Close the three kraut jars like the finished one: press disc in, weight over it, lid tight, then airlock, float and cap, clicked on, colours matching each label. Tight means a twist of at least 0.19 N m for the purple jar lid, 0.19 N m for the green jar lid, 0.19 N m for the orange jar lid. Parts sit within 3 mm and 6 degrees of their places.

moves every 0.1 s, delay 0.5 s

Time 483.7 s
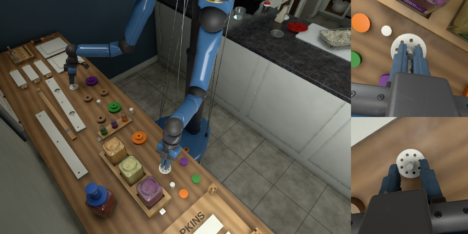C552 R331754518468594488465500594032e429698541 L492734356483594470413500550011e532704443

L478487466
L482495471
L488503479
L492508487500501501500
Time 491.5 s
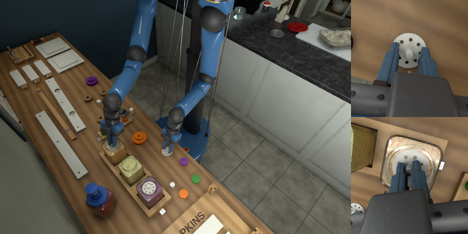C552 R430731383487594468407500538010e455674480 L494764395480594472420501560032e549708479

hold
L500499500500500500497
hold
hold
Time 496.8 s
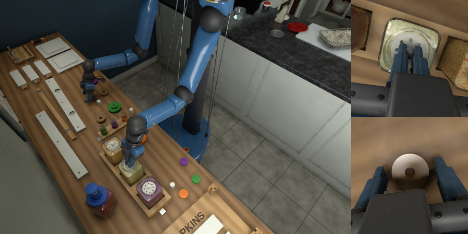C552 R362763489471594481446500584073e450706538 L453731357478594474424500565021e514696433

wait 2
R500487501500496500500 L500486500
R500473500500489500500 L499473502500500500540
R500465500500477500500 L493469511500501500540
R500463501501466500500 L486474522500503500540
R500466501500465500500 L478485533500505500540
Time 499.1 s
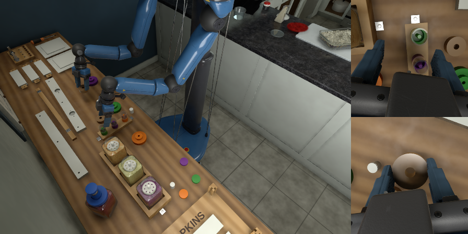C552 R362741489487594468408500538051e442704538 L410732421470594484454501589074e501697456

L491524513
L497513505501501500500
hold
hold
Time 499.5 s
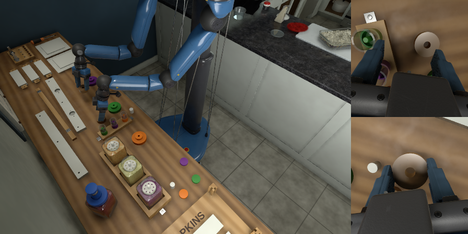C552 R362741489487594468408500538051e442704538 L396748442468594488467501594074e493693462

hold
L500505500
L499511500
L500510500
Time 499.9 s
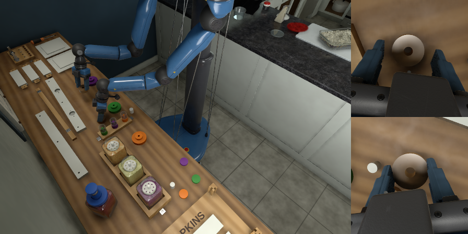C552 R362742489488594468408500538051e442704538 L392757448468594490471500596074e490692463

L500507500
L501506500
L501506500
hold
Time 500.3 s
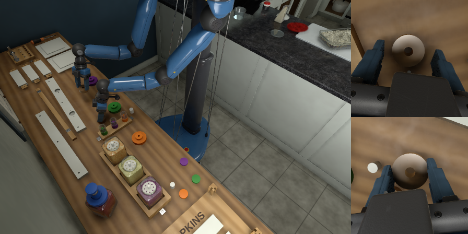C552 R362741489487594468408500538051e442704538 L392759448468594490471500596074e490691463

hold
L500499500500500500474
L500500500
hold
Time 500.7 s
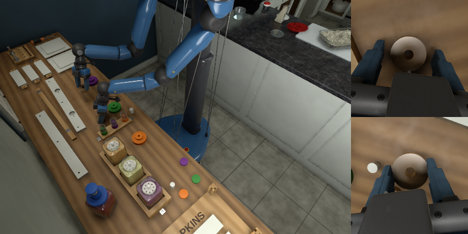C552 R362741489487594468408500538051e442704538 L392762448468594490471500596074e489691463

hold
hold
hold
hold
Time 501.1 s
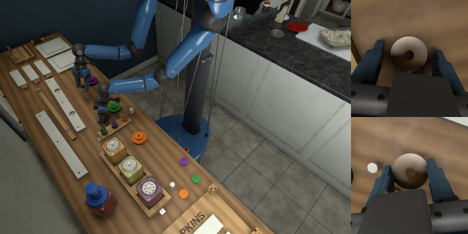C552 R362741489487594468408500538051e442704538 L392763448468594490471500596074e489691463

L500499501500500501492
hold
L500499500500500500500
hold
R502499498 L501497500
R507497489 L501486500
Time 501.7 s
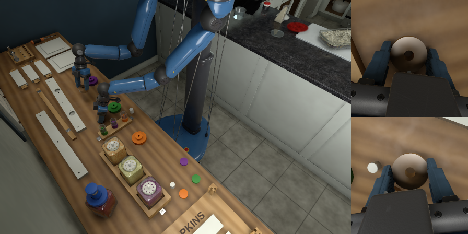C552 R362741489487594468408500538051e442704538 L392763448468594490471500596055e489691463

R514494478 L502472498
R522490466 L509460488500498500500
R529488456 L518455476500495500500
R532487450 L526459465500493500500
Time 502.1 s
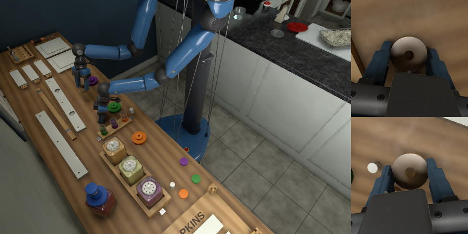C552 R362741489487594468408500538051e442704538 L392763448467594490471500596055e489691463

R532487449 L531464457500491500500
R531487449 L533468454500491499500
R531488450 L533471453499491499500
R532488450 L533472453499491500500
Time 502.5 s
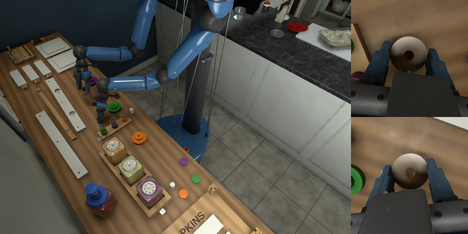C552 R368739480487594469408500538051e444704535 L394751446467594490470500595055e492693463

R532487451 L534473453500491500500
R531486450 L535473452500490499500
R532487450 L536475451500490499500
R532487450 L536479450500491500500
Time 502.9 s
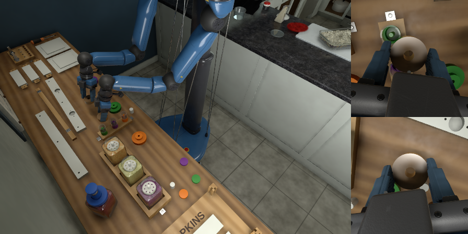C552 R382734457487594469408500538051e446703527 L406735428469594487459499591055e500697458

R532487450 L536485449499491500500
R532487450 L537491448499491500500
R531487450 L538495449500491500500
R531487450 L538498449500491499500
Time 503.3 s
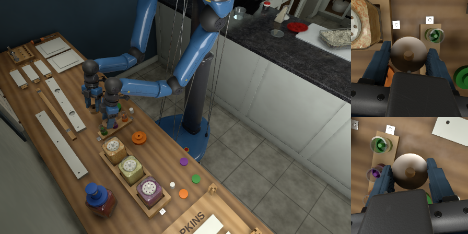C552 R396729435487594469408500538051e447699515 L421723408471594482446500584055e505698451

R531487451 L537499449499491499500
R528488456 L537499449499491500500
R523491464 L537499449500491500500
R517498474 L537499450500490500500
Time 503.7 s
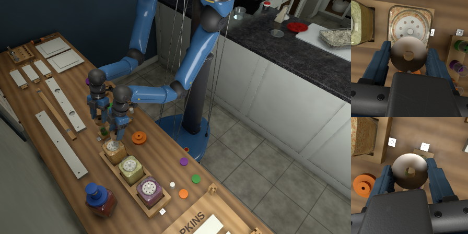C552 R410723412487594469408500538051e449692500 L437716385473594478435500576055e509697442

R511504483 L537499451499491500500
R505504492 L533499455499492500500
L529499461499493500500
R500499501 L521504472499495500500
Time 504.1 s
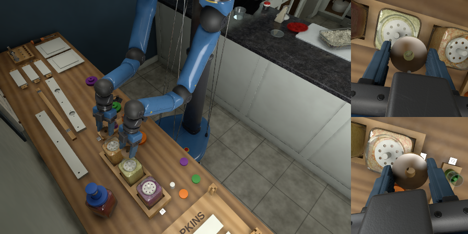C552 R424718390487594469408500538051e452679484 L454716362477594475425500567055e513695433

L513508482
L506506492500499500500
L502501499
hold
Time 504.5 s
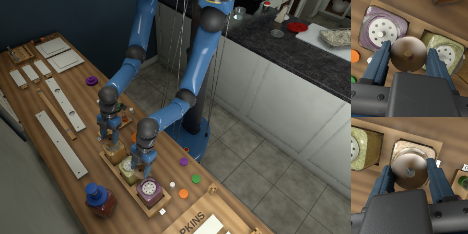C552 R429719382487594469408500538051e454672478 L472716338481594472416499555055e518689419

L500499501
hold
hold
hold
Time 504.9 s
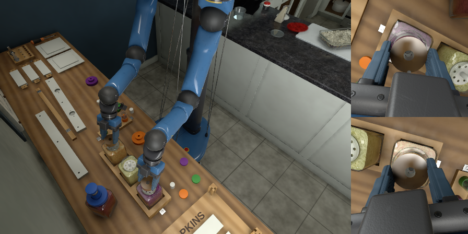C552 R429719382487594469408500538051e454672478 L477719330482594471414499552055e519688417

L499498501
hold
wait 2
R501502501500500501500 L501502501
R501505501 L501506501
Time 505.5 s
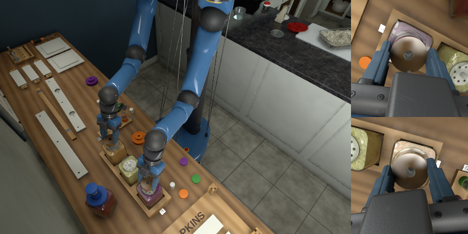C552 R429719382487594469408500538051e454672478 L477719331482594471414500552055e519688417

R501509501 L500509501
R501510501 L500510500
R500509501 L500509500
R500507501500500500510 L500507500500500500510
L500503501500500500506
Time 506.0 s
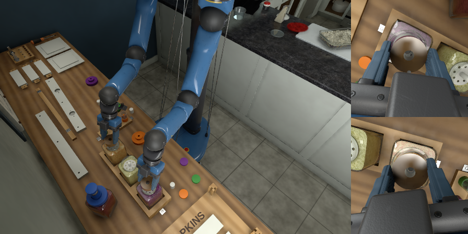C552 R429720382487594469408499538051e454673478 L476720331482594471414500552055e519688417

hold
hold
hold
hold
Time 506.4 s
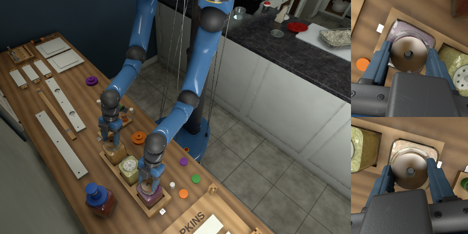C552 R429724382487594469408499538051e454673479 L476724331482594471414500552055e519689418

R500500500
hold
hold
hold
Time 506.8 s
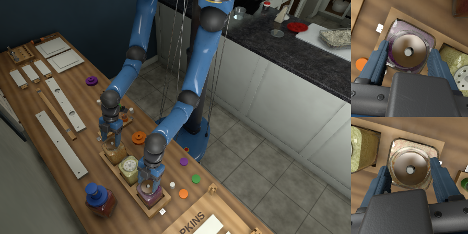C552 R429725382487594469408499538061e454673479 L476725331482594471414500552061e519689418

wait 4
L498500497
L496499495500500500461
L497499496
hold
hold
hold
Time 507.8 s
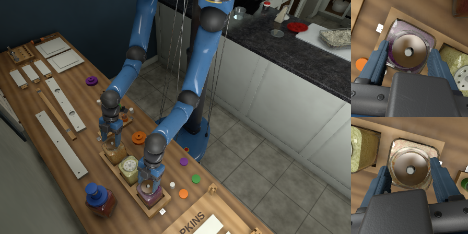C552 R429725382487594469408499538061e454673479 L476725331482594471414500552061e519689418

R500499501
hold
hold
hold
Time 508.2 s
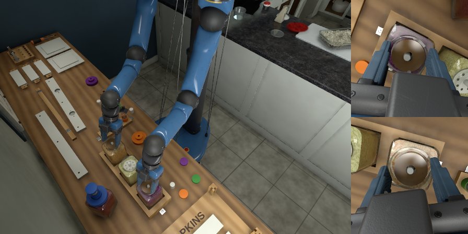C552 R429725382487594469408499538061e454673479 L475725329482594471414500552049e519688417

R500500500 L500503500
L500505500500500500486
L500504501
hold
hold
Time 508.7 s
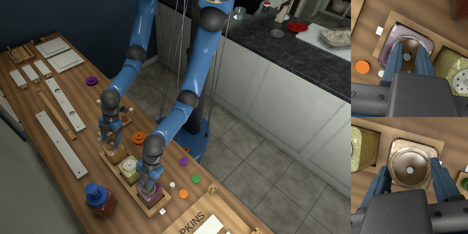C552 R429725382487594469408499538061e454673479 L475725329482594471414500552022e519688417

hold
L501499500
L502499500500500500511
L502499501
